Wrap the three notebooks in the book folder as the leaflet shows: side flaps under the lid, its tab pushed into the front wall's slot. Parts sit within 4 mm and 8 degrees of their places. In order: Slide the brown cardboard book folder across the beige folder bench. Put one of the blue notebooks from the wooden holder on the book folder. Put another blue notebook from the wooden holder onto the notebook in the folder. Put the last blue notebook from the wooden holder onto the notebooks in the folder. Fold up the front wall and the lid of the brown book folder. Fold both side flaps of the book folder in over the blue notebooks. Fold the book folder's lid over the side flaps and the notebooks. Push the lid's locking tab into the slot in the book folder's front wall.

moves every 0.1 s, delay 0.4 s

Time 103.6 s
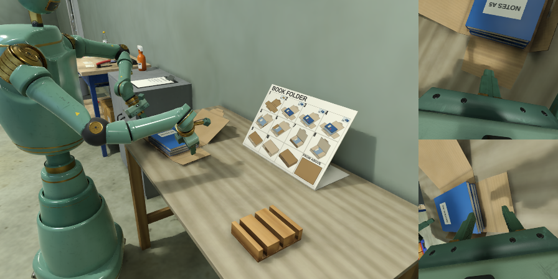C525 R478637515501583555554546430059e411592457 L425640585553584488436531430000e379561653

R504504491488500490500 L499500500496485506500
R504504490487500489500e494505496 L499500500496484507500
R504503489488501490500 L499500501496484507540
R503503491490501492500 L499500501496483506540
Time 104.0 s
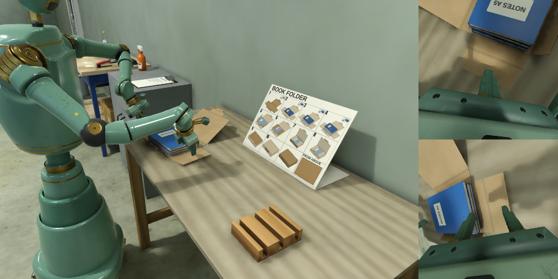C525 R479638513506587549557538427059e410592456 L425640585551585490441527424000e380561653

R502502494493500494500 L499499500496483506540
R501500497496500497500 L499499500495484507524
L499500500495484507500
L498500500496484507500
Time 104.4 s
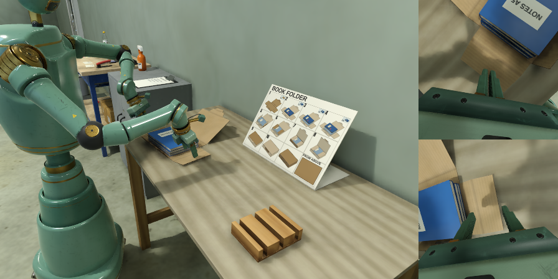C525 R481639509519592533560515422059e408594454 L425640585544590496459516410020e382562651

L498500499496484507500
R499500500 L499499499496483506500
L499500499496483507500
L499500500496484507500
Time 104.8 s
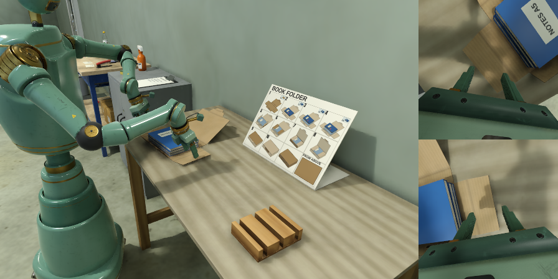C525 R481640508523593528561509421059e408594453 L425640585535594499481506402060e383562649

L499499500496484507500
L498499499496484506500
L498499499496484506500
L499499499496484507500
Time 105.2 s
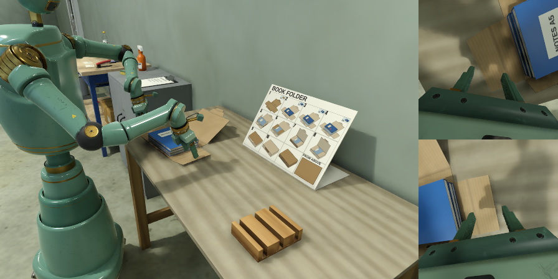C525 R481640508523593528561509421059e408594453 L424640585527596500503499400060e385561647

L499499499495483507500
L499500499495483507500
L498500499496484506500
L499499498497488505500
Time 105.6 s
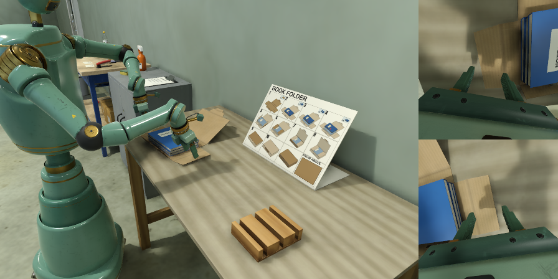C525 R481640508523593528561509421059e408594453 L424640584516599499530494405060e386561647

L499499499497491504500
hold
hold
L499500500500500500500
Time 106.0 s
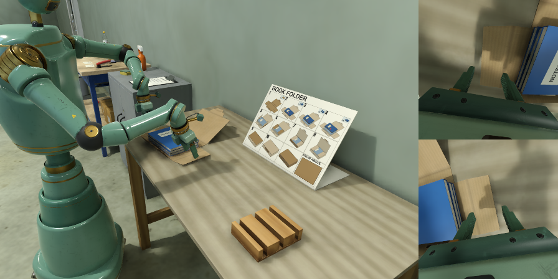C525 R481640508523593528561509421059e408594453 L423640584508600495551491414060e387561646

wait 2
R497509502499500499500 L502508497502500501500
R495518504 L504516494504499503500
R496518503499499499500 L502517495
R499512501 L500512498e504504493
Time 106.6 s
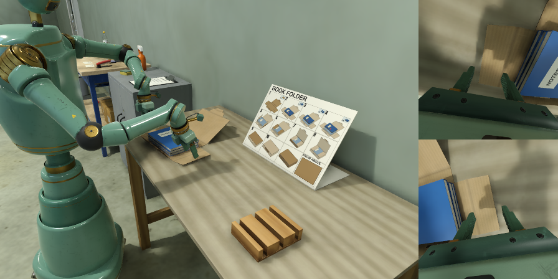C525 R481640508523593528561509421059e408594453 L423640584505600493558491419060e386561647

R499506500 L499508500
L500506500
L500504500
hold
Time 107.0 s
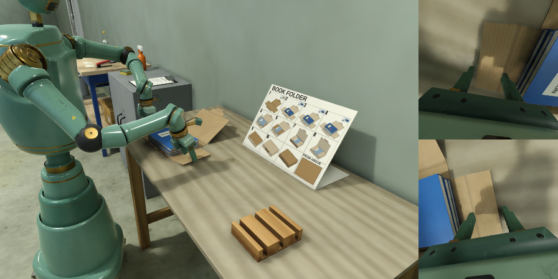C525 R480646509524593528561508421059e406596454 L424645582502600496559496420060e389564642

hold
hold
R498499502 L501502498
R497499505 L503501496
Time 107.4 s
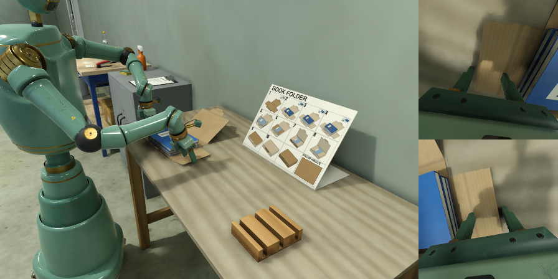C525 R479647509524593527562507422059e406597455 L424647582502600497559496420060e390564641

R497500505 L504501494
R498501503 L504501495
R498500502 L504501495
R498500503
R498500503
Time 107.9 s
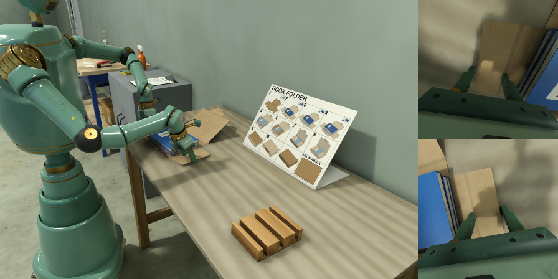C525 R479647510524593527562507422059e405597455 L425647582502600497559496420059e390564641

hold
R498500503
hold
L502501497500501498500
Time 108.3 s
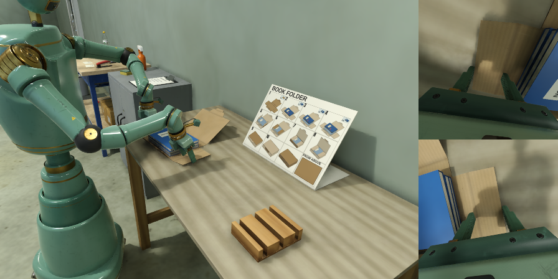C525 R478647511525593527561506421061e405597455 L426647581502600497559496420061e391564640

L502500497504501494500
L502499497507500489500
L502499497508500487500
L501499497509500486500
L501499497509499486500
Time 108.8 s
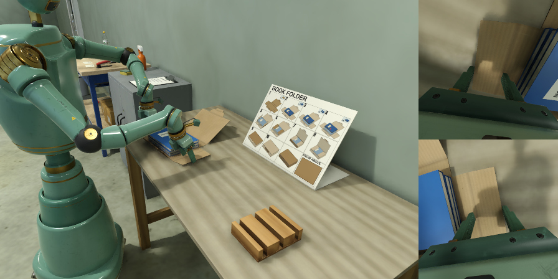C525 R478647511525593526561506421061e405597455 L426647581503600497559496420061e391564639

L501498497508498487500
R497500504500500500500 L502497497505498492500
R497499504499500499500 L502496497501498497500
R497498504 L502494497
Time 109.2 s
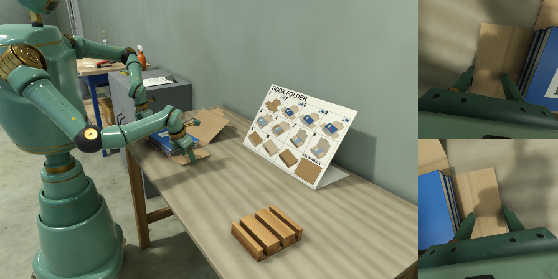C525 R478647511525593526561506421061e405597455 L426647581520597511560497420061e393563637

R497496504 L502494497
R497494504 L502493497
R496494505 L502492496
R496493505 L503491496
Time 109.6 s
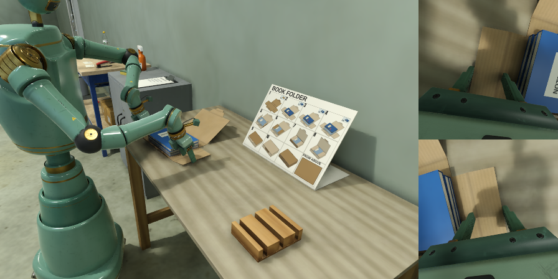C525 R478647511526593525561504421061e405597455 L426646580530593520562497422062e396564633

R496492505 L503491496
R495491506 L504490495
R494491507 L504489494
R494491508 L505489493
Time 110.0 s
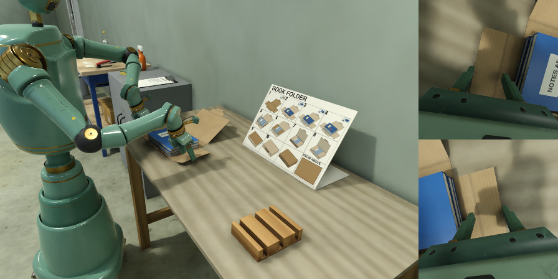C525 R478645511527593524561503421061e405597454 L426643580530593520562497422061e396562633

R496493506 L504492495
R503499496 L496498505
R511506487 L488503515
R510513487504500504500 L488498516499500500500
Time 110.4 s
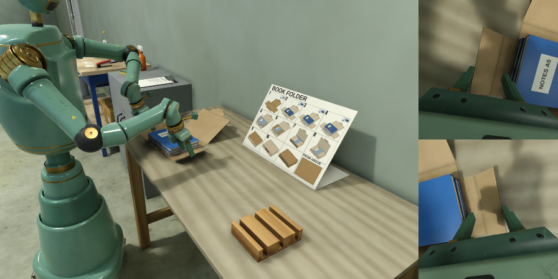C525 R477641512526593524561503421061e406596454 L427639579530593520562496422061e397560633

R504518494507500507500 L492491510498500501460
R501513498505500505500 L496492505500504501460
R500504499502500502500 L498497502502508501460
L498500501502506501480
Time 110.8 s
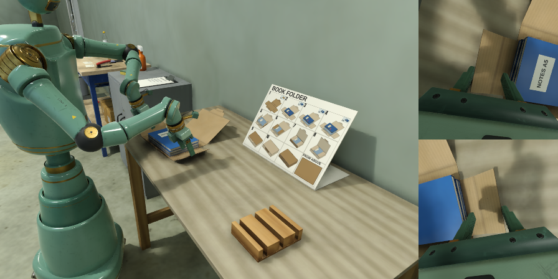C525 R478640511526593525561504421059e407595453 L426638581531593519562496422060e396559635

L499500501
hold
R500500500
hold
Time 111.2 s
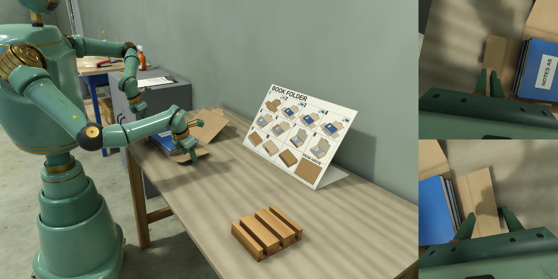C525 R480645509519593531561514422059e407595454 L424636583530594517557496418009e393557639

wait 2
L498500501502508501500
L497500503505516502500
L497500504506518502500
L497501503505518502500
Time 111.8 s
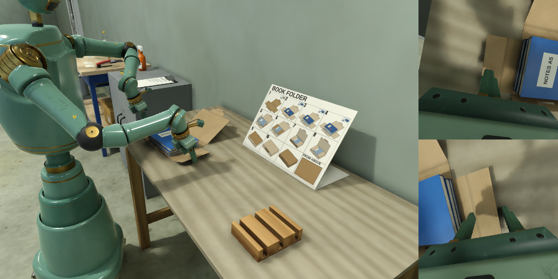C525 R480645509519593531561514422059e407595455 L424636584530594517556497417000e393557639

L497501503505518503500
L497500504505518503500
L497500504506518502500
L497501503506518502500
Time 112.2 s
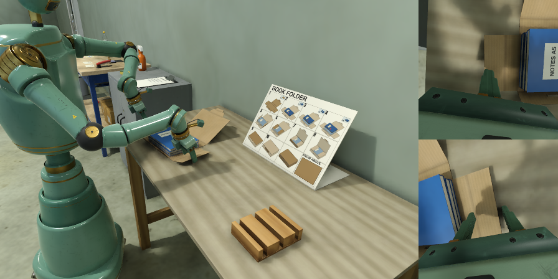C525 R480645509519593531561514422059e407595455 L423636585531593517540504408000e393556640

L497501503505518502500
L497501504505518502500
L497500504505518502500
L496500503505518502500
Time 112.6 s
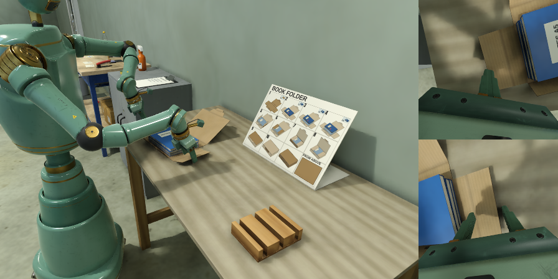C525 R480645509519593531561514422059e407595455 L422636586533593516514512402000e392555642

L497501503506518502500
L497501503506518503500
L497500503505518503500
L497500504505518502500
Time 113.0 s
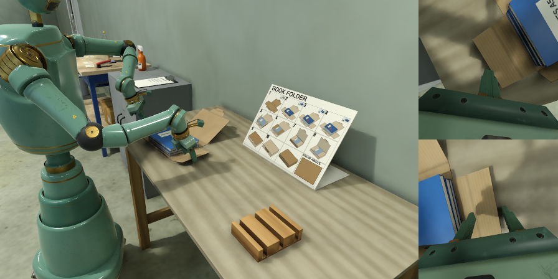C525 R480645509519593531561514422059e407595455 L420637588534593515486520403000e391554643

L496501504505518502500
L496501503505517502500
L497501503505517502500
L497503503505517502500
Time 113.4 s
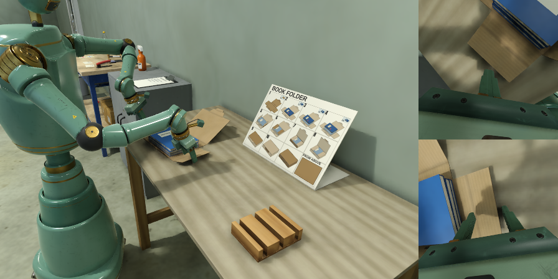C525 R480645509519593531561514422059e407595455 L419637589534593514463527411000e390553645

L498512502504512502500
L499520500502506501500
L500515499
hold
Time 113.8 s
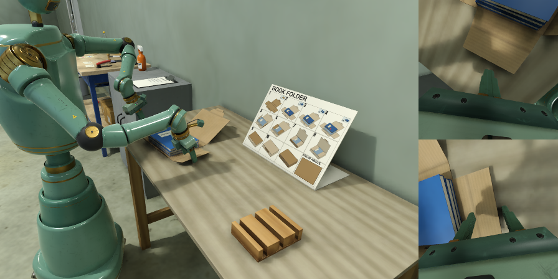C525 R480645509519593531561514422059e407595455 L418638590535593512438532429000e389551646

hold
hold
hold
R498499500502500501500 L502502498498500499500
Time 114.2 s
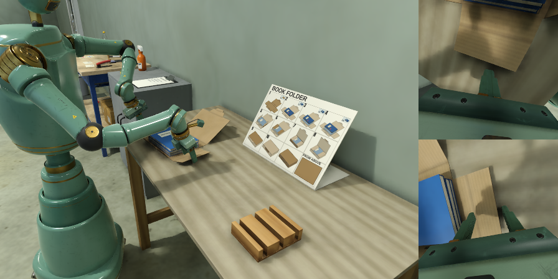C525 R480645509519593531561514422059e407595455 L418644591535593511429534438000e389555645

R497498500503500503500 L503504495496500497500
R496497502506500505500 L504503493494500495500
R495495506508500506500 L506500492492500494500
R497489510510500507500 L509493495490500492500
R501482513511500508500 L512487497489500491500
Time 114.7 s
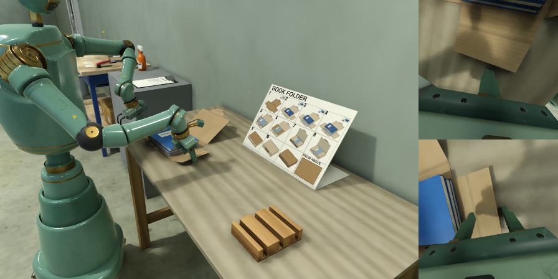C525 R479645509519593532561514422059e407595454 L418644591535593511429534438000e389555645

R499482512511499509500 L512486495489500491500
R497485509511500508506 L510490492489500492500
R494487505511502503500 L508492493491500493500
R492487503511504499506 L507492496493500495500
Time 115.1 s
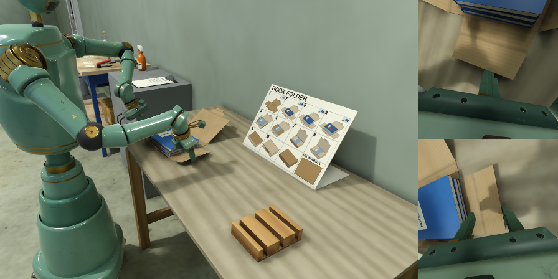C525 R478643511511590542558529424060e408594455 L421644588543590500433533434000e385558649

R491488502511505497500 L506492497494500495500
R492488503510505497506 L506492498495500495500
R490487505509505496500e482514490 L508491496496500497500
R488485506508505495506 L509489495496500498500
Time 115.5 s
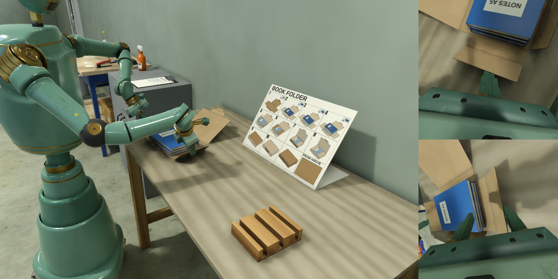C525 R477637515502584555554545429066e409593455 L425640586553584488436530429000e379559654

R488485507508505495500 L510489494497500497500
R488485508507505495507 L510489493498500498500
R486488510505506493500 L511490491500500500500
R484491513502506490506 L513491490503500502500
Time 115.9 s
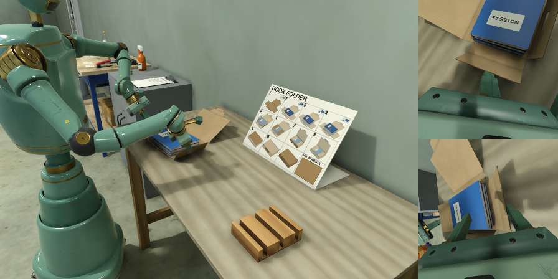C525 R474631517510574566551553433079e402598449 L428636585559579482438529427000e377559656

R482493515501505489500 L514492489505500503500
R482493515500505489506 L514493489505500504500
R482497515500505489500 L514496489505500504500
R482501515501504489506 L514500489505500503500
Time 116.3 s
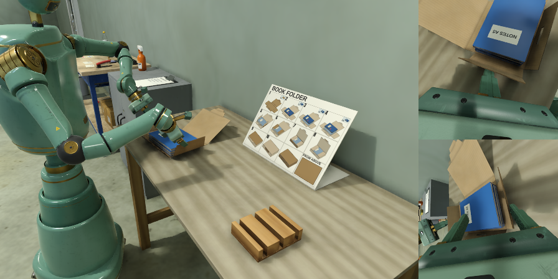C525 R468625520523565572551556434092e393603445 L433631581560577479439528426000e379557654

R482503515501504489500 L513502489505500503500
R482504514500504490500e469517516 L514502488505500504500
R480509515497503491500 L517505487505500504500
R480516515494501493500 L519509487506500505500
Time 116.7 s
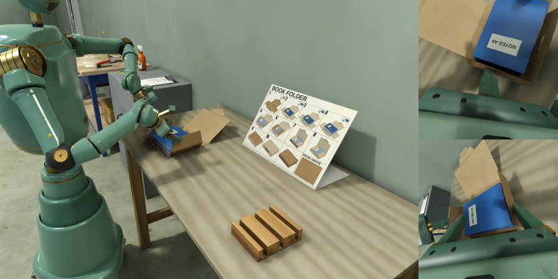C525 R460622527539560570554547430104e383609446 L439628576556581484437529428000e388552647

R485519512492500494500 L515511489507500505500
R491519509492500495500 L509510491508500505500
R495516506493500495500 L505509494508500506500
R497512503494500495500 L503506496507500505500
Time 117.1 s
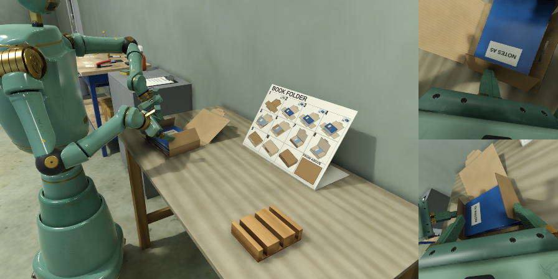C525 R452625533551553567557537427110e371616452 L446630571551585490435531430000e396550637

R498508501496500497500 L501504498504500503500
R499505501 L500504499
Re502499498
hold
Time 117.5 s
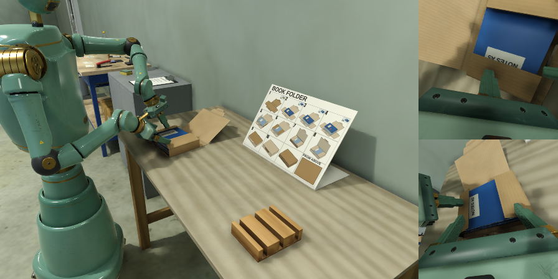C525 R448632537556556561560524423110e365619456 L451635567543590500433533434000e402550625

hold
R498501502 L498501502
R497502503 L497501503
hold
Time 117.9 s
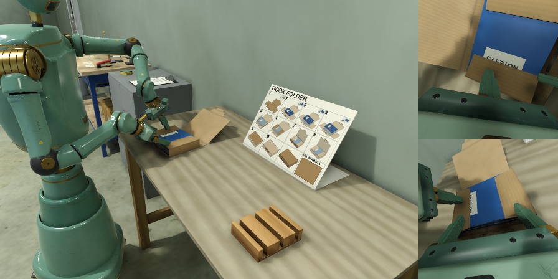C525 R447635538558556559560519423110e364619456 L451636567541591504432533435000e404550622

hold
hold
hold
hold
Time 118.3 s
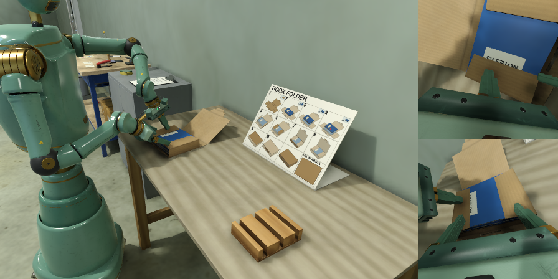C525 R447635538558556559560518422110e364619457 L451636567541591504432533435000e403550623

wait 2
R498501504498500500500
R498502507496500498500
R497503509494500496500
R497504507493500495500
R496506504494500496500
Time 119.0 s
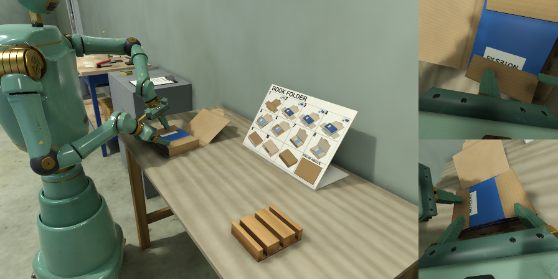C525 R447635538559556558560518422110e364619457 L450636567541591504432533435000e403550623

R497508502495500497500e499500499 L499499501
R499506501497500498500 L499489502498500499500
L501479505495499498500
L507483515491498495500
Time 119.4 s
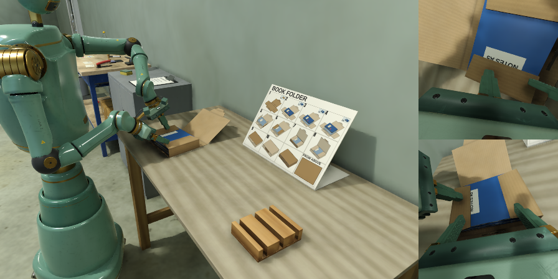C525 R446636541562557554561508421110e362620461 L450636567541591504432533435000e403550623

L514494526487497492500
L517502532485497491500
L517504532485497491500
L517504532485497491500
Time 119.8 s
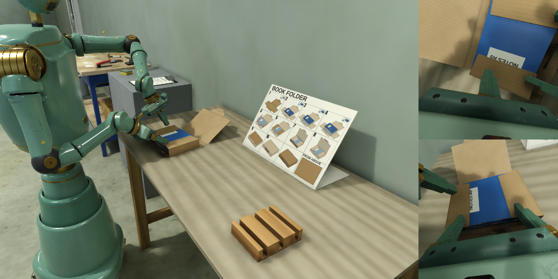C525 R445637542565557551561501421110e362620461 L451630569543590499433532433000e402547626

L517505533485497491500
L518505533484497491500
L517504533484497491500
L517503534485497491500
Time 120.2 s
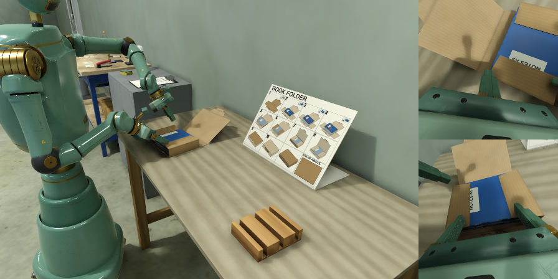C525 R445637542565557551561501421110e362620461 L458631583555582483440525424000e392552642

L519505533485497491500
L525512529486497491500
L532519522487497492500
L536523506491498494500
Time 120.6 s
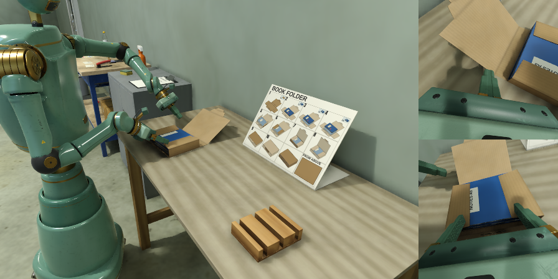C525 R445637542565557551561501421110e362620461 L464632595565570471446515417000e381558652

L537522492494498496500
L530516483
L517508479499500499500
L493503475500504500500
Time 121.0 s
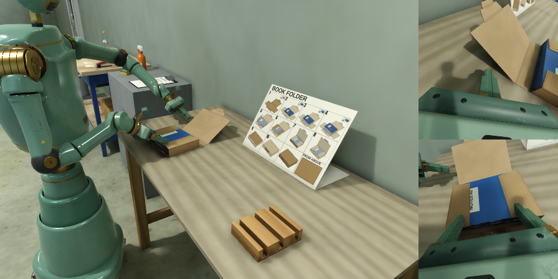C525 R445637542565557551561501421110e362620461 L475637607574555460450504413000e378567652

L475501474500507501500
L479500483500505501500
hold
L499501498
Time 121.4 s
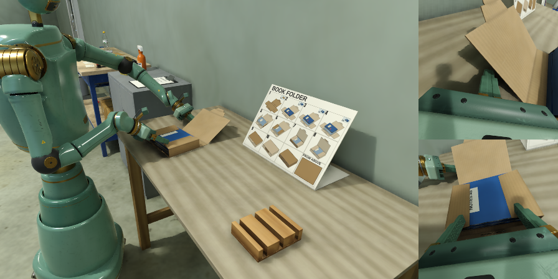C525 R445637542565557551561501421110e362620461 L487644602576550458451501413000e387575639

hold
L498500497500501500500
L489500490500505501500
L480499484500509502500
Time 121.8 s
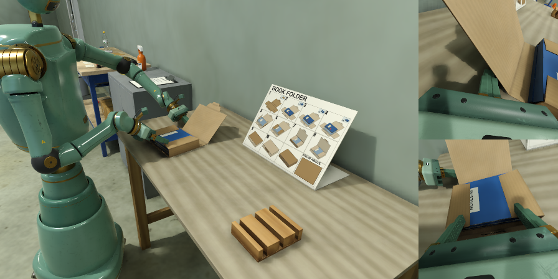C525 R445637542565557551561501421110e362620461 L479644595573551453445501416000e384575642

L481498486501509501500
L488496490501506500500
L492491493
L493486493501501500500
